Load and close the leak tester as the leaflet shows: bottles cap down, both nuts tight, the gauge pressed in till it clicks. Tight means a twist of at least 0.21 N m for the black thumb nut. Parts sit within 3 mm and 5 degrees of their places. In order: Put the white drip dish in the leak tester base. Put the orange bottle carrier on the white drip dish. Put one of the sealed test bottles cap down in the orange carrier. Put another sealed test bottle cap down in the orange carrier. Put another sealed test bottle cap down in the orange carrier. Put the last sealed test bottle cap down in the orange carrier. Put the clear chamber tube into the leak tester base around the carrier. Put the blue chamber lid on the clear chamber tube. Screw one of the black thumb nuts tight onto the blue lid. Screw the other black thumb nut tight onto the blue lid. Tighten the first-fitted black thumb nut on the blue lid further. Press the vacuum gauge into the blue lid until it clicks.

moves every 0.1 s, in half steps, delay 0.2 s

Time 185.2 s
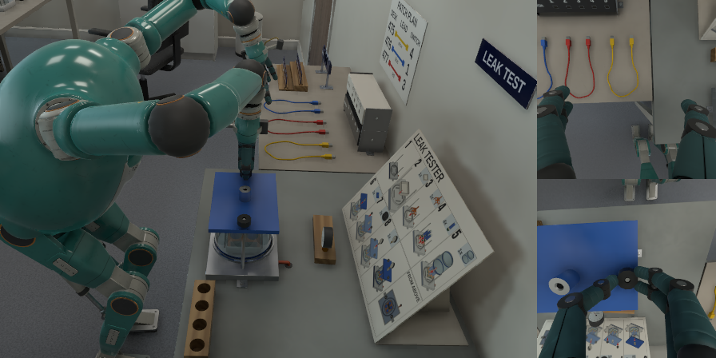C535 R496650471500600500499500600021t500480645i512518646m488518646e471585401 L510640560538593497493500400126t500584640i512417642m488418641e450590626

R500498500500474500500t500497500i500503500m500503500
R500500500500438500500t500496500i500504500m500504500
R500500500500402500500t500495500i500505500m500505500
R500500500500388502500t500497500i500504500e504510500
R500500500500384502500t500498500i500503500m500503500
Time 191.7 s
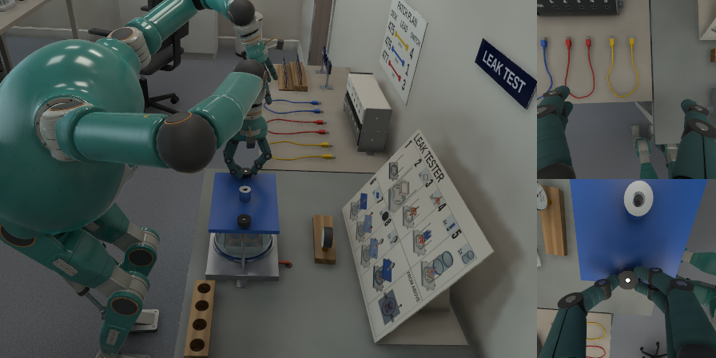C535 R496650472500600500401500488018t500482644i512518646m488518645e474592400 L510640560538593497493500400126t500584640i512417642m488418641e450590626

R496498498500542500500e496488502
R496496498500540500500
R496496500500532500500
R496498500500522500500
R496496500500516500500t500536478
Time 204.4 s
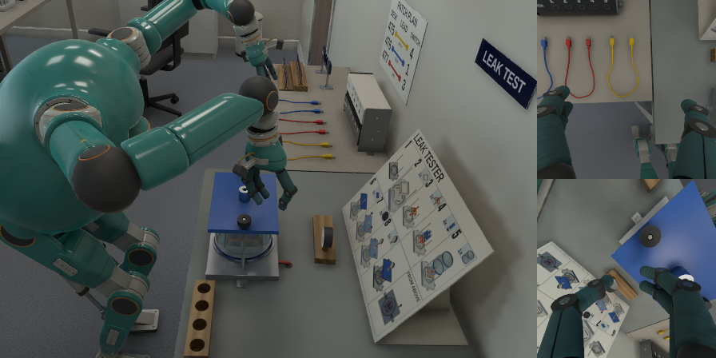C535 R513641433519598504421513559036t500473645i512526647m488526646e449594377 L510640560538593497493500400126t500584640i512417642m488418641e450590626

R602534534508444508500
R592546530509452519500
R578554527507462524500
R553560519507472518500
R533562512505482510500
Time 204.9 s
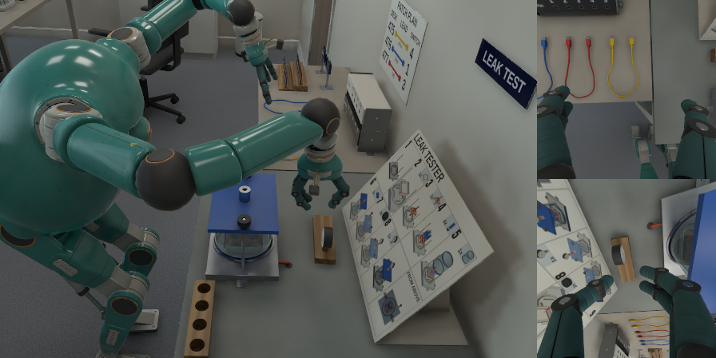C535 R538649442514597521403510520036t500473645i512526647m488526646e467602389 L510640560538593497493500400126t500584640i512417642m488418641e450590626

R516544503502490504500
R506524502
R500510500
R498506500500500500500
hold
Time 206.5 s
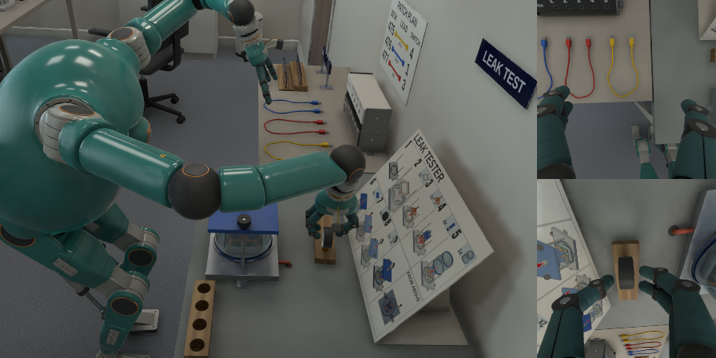C535 R546672444501597526400500506034t500474645i512525647m488525646e477615399 L510640560538593497493500400126t500584640i512417642m488418641e450590626

hold
hold
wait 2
Rt500505500i500495500m500496500
hold
Rt500505500i500495500m500496500
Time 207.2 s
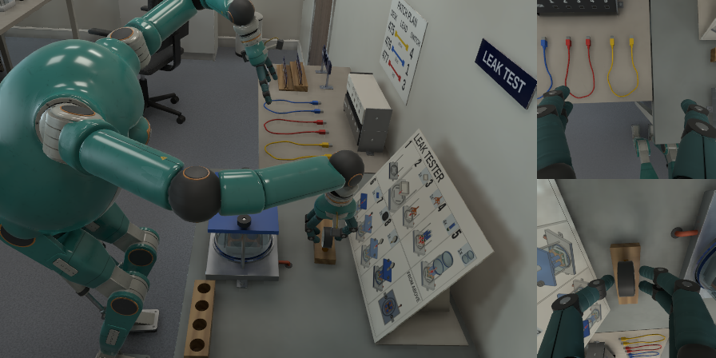C535 R546675444501597526400500506034t500474645i512525647m488525646e477616399 L510640560538593497493500400126t500584640i512417642m488418641e450590626

Rt500505500i500495500m500496500
R500502500t500505500i500495500m500496500
Rt500505500i500495500m500496500
Rt500505500i500494500m500496500
Rt500499500i500499500m500496501
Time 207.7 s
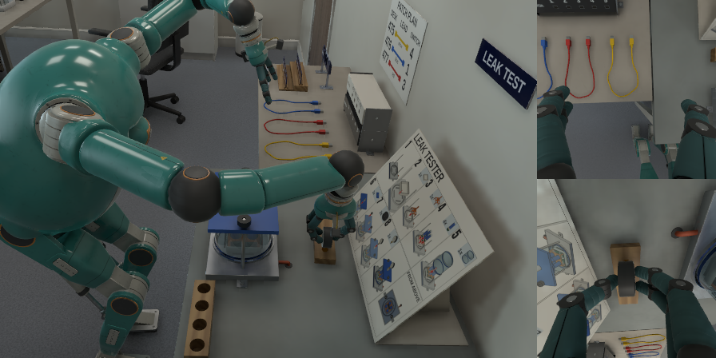C535 R546675444501597526400500506019t500482645i512518647m488518646e477616399 L510640560538593497493500400126t500584640i512417642m488418641e450590626

R500500500t500515493i500488495m500490496
Rt500529484i500477489m500479490
Rt500539474i500469483m500471484
Rt500537475m500472485
R500486500m500471485
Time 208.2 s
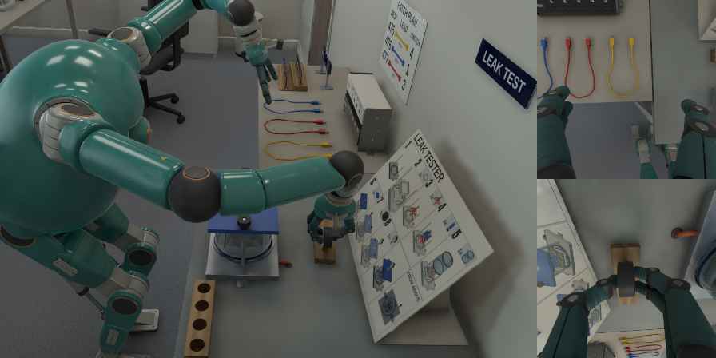C535 R546675444501597526400500506014t500484645i512515646m488516646e477616399 L510640560538593497493500400126t500584640i512417642m488418641e450590626

R500464500t500536477
R494438500i500469483
R482418503
R466410504
R452412505500498500500
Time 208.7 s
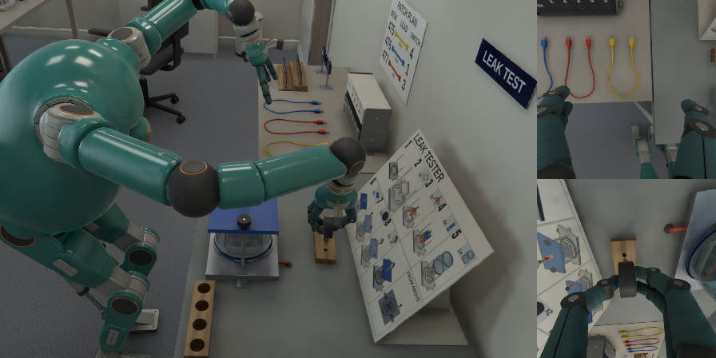C535 R545665444501597526400500506013t500485644i512515646m488516646e477613398 L510640560538593497493500400126t500584640i512417642m488418641e450590626

R440418506500496500500e468456470 Le500500500
R432422506500496500500
R428428506500496502500
R424432509500496502500
R422434509500496502500
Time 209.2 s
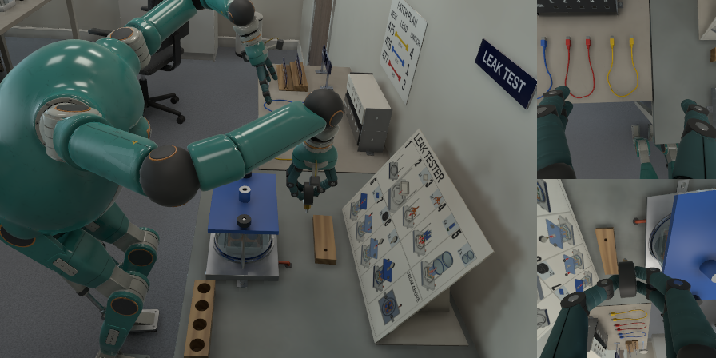C535 R529642446501597525400501504013t500486644i512515646m488516646e469601391 L510640560538593497493500400126t500584640i512417642m488418641e450590626

R418436507502494502500
R418442507
R418450509500496500500
R428466508
R446490505500498502500
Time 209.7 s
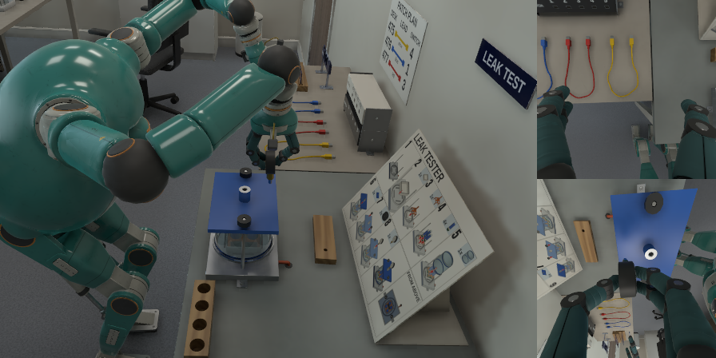C535 R507626448500597526400500500013t500486644i512515646m488516646e458594383 L510640560538593497493500400126t500584640i512417642m488418641e450590626

R466508502
R486514501
R498512500
R500508500
R500504500
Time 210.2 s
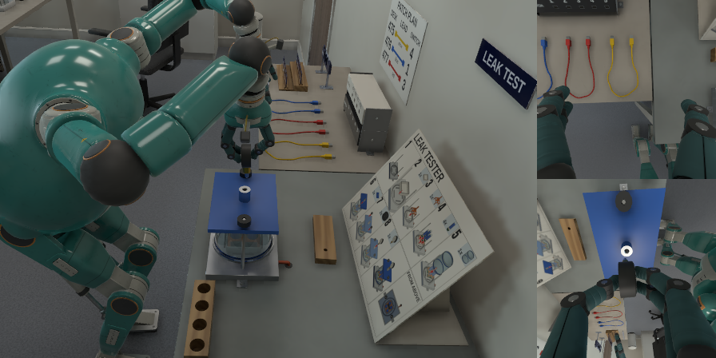C535 R496625449499597526400500498013t500486644i512515646m488516646e452593379 L510640560538593497493500400126t500584640i512417642m488418641e450590626

hold
hold
hold
R500502500500500502500e500496502
R500504500498500508500e506496506
R500506500498500508500
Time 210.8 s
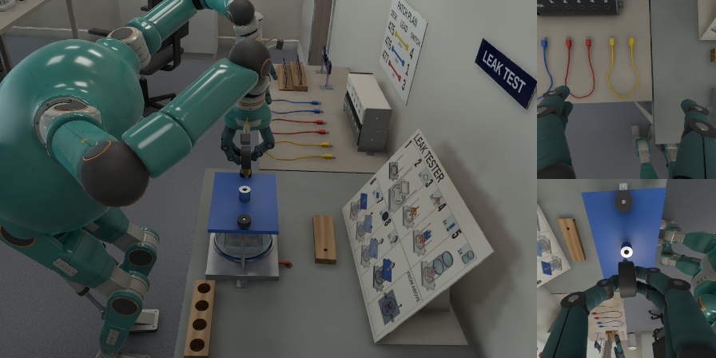C535 R496626449499597526400500498013t500486644i512515646m488516646e452593379 L510640560538593497493500400126t500584640i512417642m488418641e450590626

R500508500498498504500
R500510500
R500512500
R500512500
R500510500
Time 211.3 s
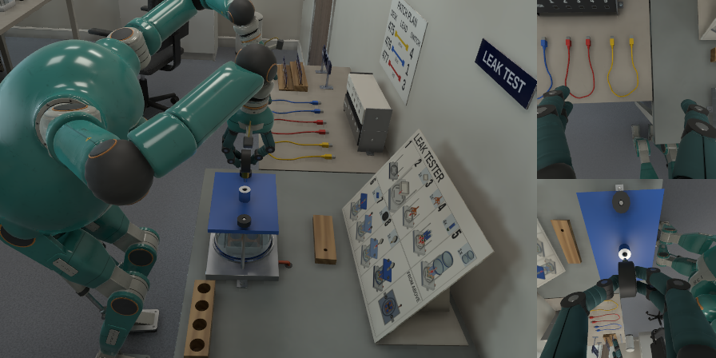C535 R496628449495597524400495497013t500486644i512515646m488516646e453593380 L510640560538593497493500400126t500584640i512417642m488418641e450590626

R500510500t500535478i500468483m500470484
R500510498
R500512498
R500512500
R500510500
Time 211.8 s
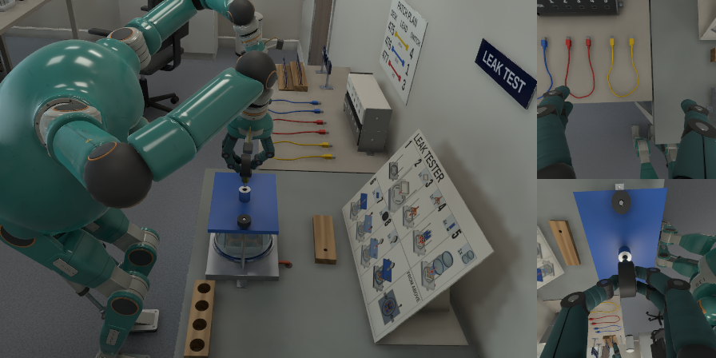C535 R496631449495597524400495497013t500485644i512515646m488516646e453594380 L510640560538593497493500400126t500584640i512417642m488418641e450590626

R500510500
R500512500
R498512500
R498510500
R500510500
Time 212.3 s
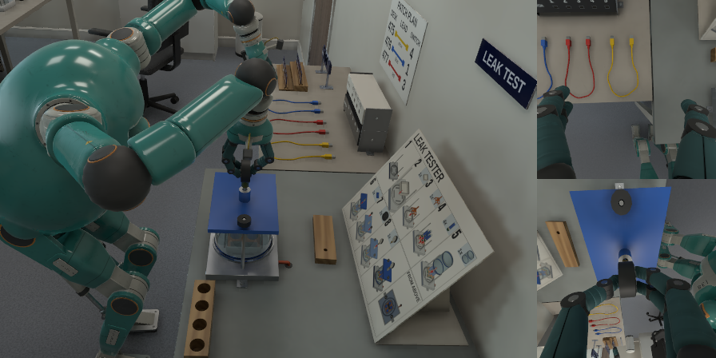C535 R496634449495597524400495498013t500485644i512515646m488516646e453595379 L510640560538593497493500400126t500584640i512417642m488418641e450590626

R500508500
R500504500
R500500500
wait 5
R500502500
R500506500
R500510500
R500514500
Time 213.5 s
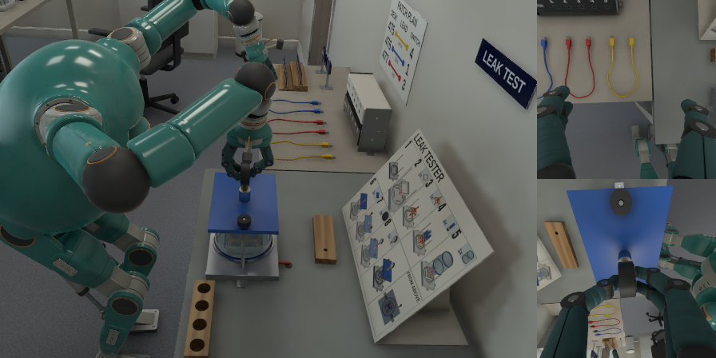C535 R496636449495597524400495498013t500485644i512515646m488516646e452595379 L510640560538593497493500400126t500584640i512417642m488418641e450590626

R500518500
R500522500
R500526500t500536476i500469484m500471485
R500530500
R500532500
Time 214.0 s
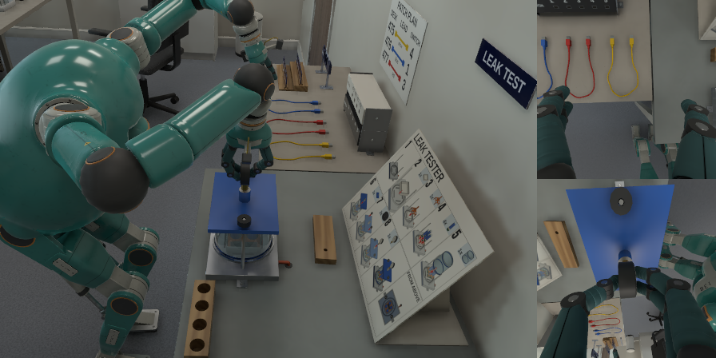C535 R496636449496597525400496498013t500486644i512515646m488516646e452595378 L509640560538592497493500400126t500584640i512417642m488418641e450590626

R498536500
R498538500
R502500500500500502500
hold
hold
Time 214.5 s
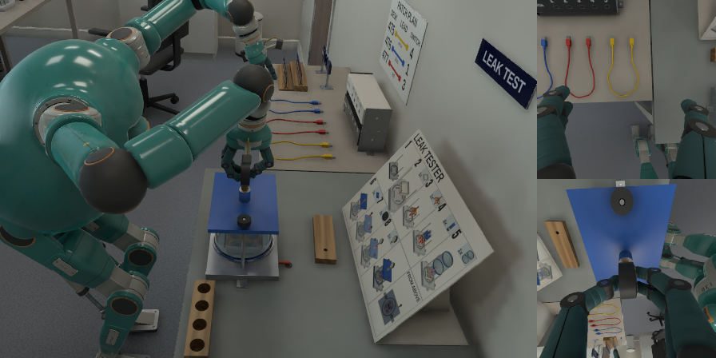C535 R496636449496597525400496498013t500486643i512516646m488516645e452596378 L509640560538592497493500400126t500584640i512417642m488418641e450590626

hold
hold
hold
R500500500
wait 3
Rt500525487i500478491m500480492
Rt500506498i500495499m500495499
Rt500499500i500501500m500501500
Rt500498500i500502500m500502500
Rt500497500i500503500m500503500
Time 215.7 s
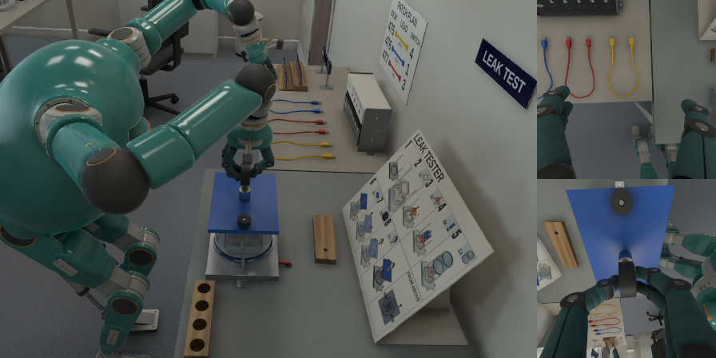C535 R496636449495597525400495498014t500485644i512516647m488517646e452596378 L510640560538593497493500400126t500584640i512417642m488418641e450590626

Rt500495500i500506500m500505500
Rt500484501i500515500m500514500
Rt500477501i500521500m500521500
Rt500474501i500524500m500524500
hold
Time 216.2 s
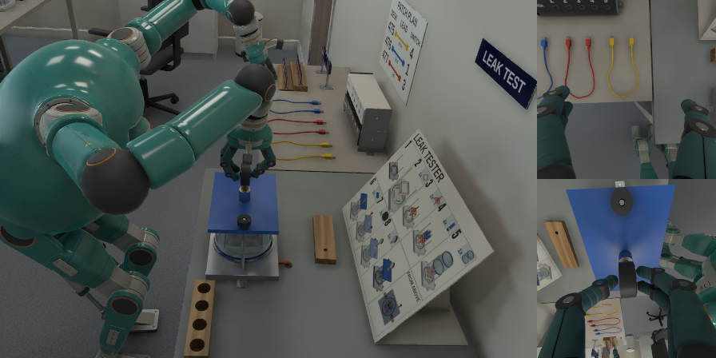C535 R496636449495597525400496498030t500477645i512524647m488524646e452596378 L510640560538593497493500400126t500584640i512417642m488418641e450590626

hold
Rm500504500
hold
hold
R500494500
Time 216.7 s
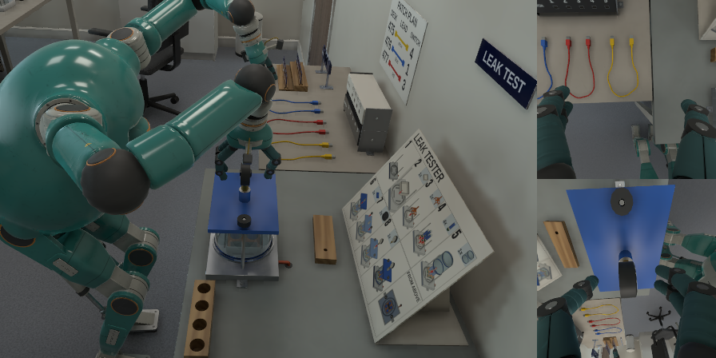C535 R496636449495597525400496498078t500452646i512547647m488547646e452596378 L510640560538593497493500400126t500584640i512417642m488418641e450590626

R500478500498500500500
R500462500
R500458494
R503462482
R510468459
R516472439
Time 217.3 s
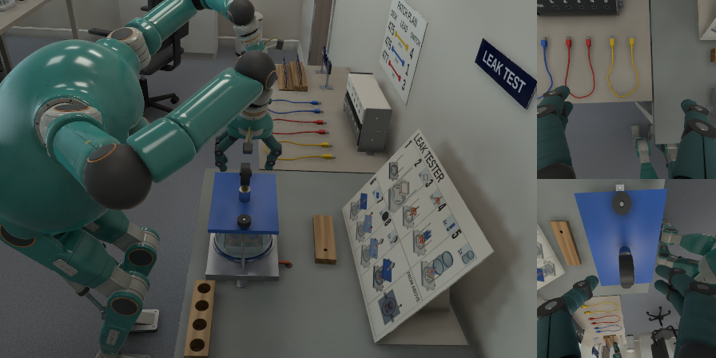C535 R496630449495597525400496498079t500452646i512548647m488548647e453594379 L510640560538593497493500400126t500584640i512417642m488418641e450590626

R519476421
R521480413
R521482409498500502500
R519482415
R516484429
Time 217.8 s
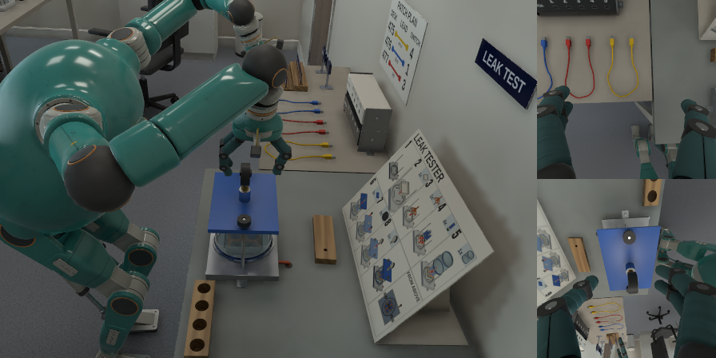C535 R501622431495597525400496498079t500452646i512548647m488548647e447593376 L510640560538593497493500400126t500584640i512417642m488418641e450590626

R513490447
R508494465
R505496482
hold
hold
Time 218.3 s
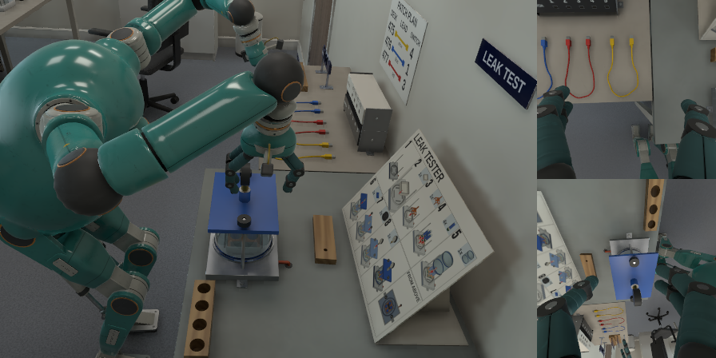C535 R504618413494597525400495497079t500452646i512548647m488548647e445594375 L510640560538593497493500400126t500584640i512417642m488418641e450590626

hold
hold
hold
hold
hold
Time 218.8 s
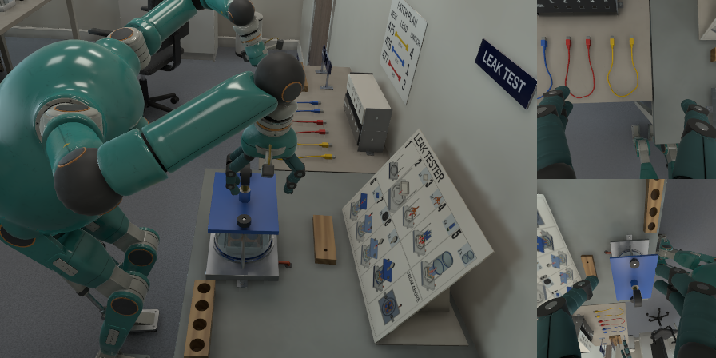C535 R505618412495597524400495497079t500452646i512548647m488548647e445594375 L510640560538593497493500400126t500584640i512417642m488418641e450590626

hold
hold
hold
hold
hold
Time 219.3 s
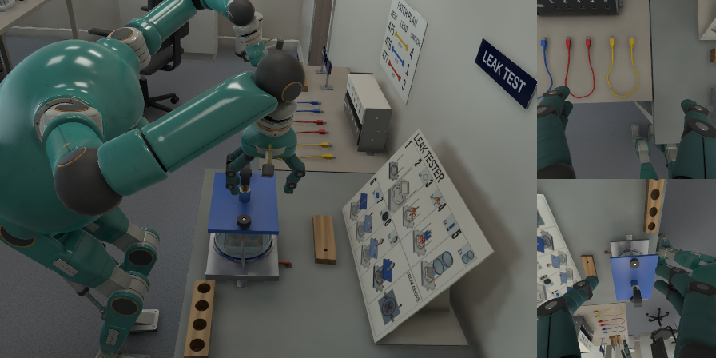C535 R505618412495597524400495497079t500452646i512548647m488548647e445594375 L510640560538593497493500400126t500584640i512417642m488418641e450590626

done
